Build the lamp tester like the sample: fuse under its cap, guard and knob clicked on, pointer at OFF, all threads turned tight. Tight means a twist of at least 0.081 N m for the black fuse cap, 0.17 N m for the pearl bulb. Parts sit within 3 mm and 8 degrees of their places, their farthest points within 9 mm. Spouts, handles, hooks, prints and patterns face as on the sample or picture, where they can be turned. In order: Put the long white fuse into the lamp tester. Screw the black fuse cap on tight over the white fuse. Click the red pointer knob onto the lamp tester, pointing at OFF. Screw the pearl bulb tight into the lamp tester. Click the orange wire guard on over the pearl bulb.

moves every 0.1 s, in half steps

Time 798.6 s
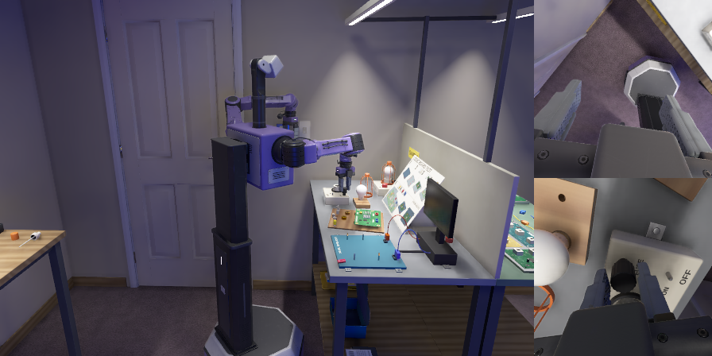C516 R604658731500600500412500453034e594577652 L533599800500600500553500415094e450548789

R500500500500366500500
R502500499499368498500
R502500499499368498500
R499498498497368500500
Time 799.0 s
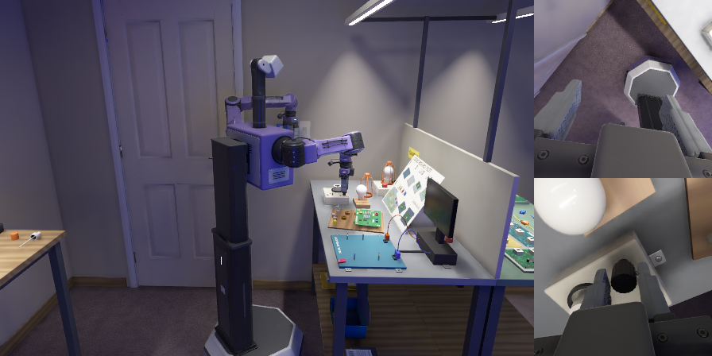C516 R604658731500600500471501404034e594576652 L534599800500600500553500415094e450548789

R500498500498366501500
R500498500498366501500
R500500500500370500500
R500500500500386500500
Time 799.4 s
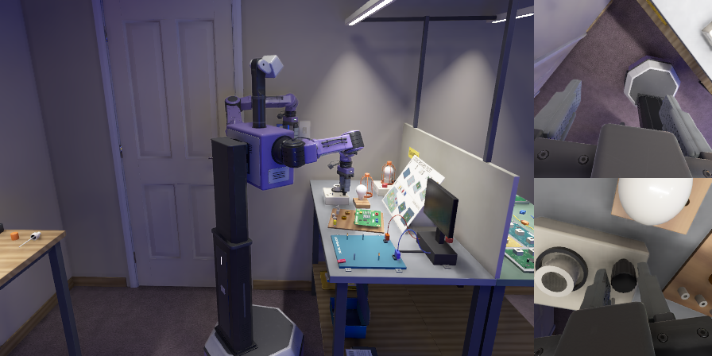C516 R604658731500600500539500408034e594575653 L533599800500600500553500415094e450548789

R500500500500410500500
R500500500500444500500
hold
hold
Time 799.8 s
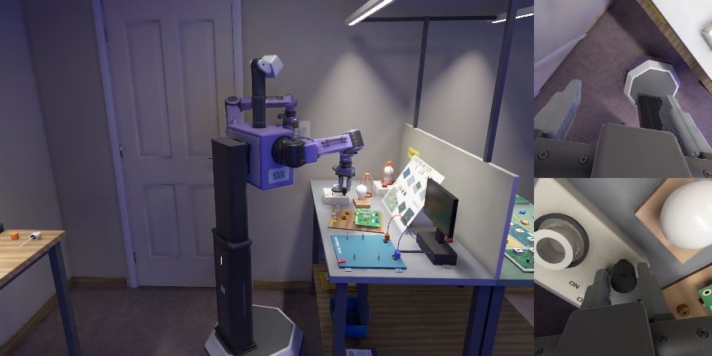C516 R604658731500600500579500438034e593574653 L534599800500600500553500415094e450548789

hold
hold
R500500500500526500488
R500500500500554500500
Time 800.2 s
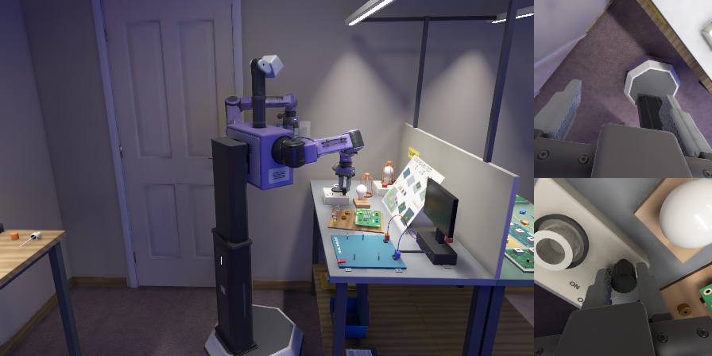C516 R604658731500600500577500436032e593574653 L534599800500600500553500415094e450548789

R500500500500590500500
R500500500500612500500
R499500498500626500500
R499500498500632500500
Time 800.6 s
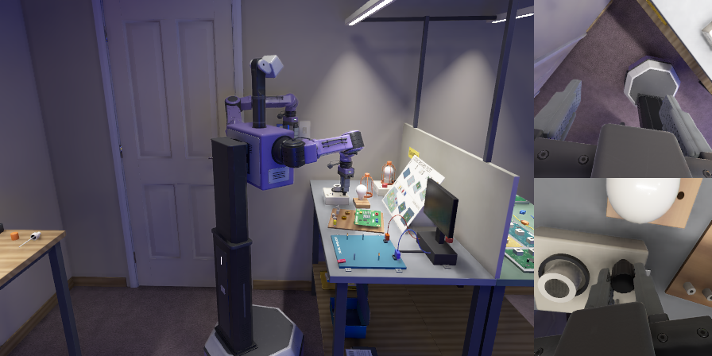C516 R604658731500600500519500402027e594575653 L534599800500600500553500415094e450548789

R500500500500632500500
R498500501500632500500
R498500501500632500500
R498500501502634499500
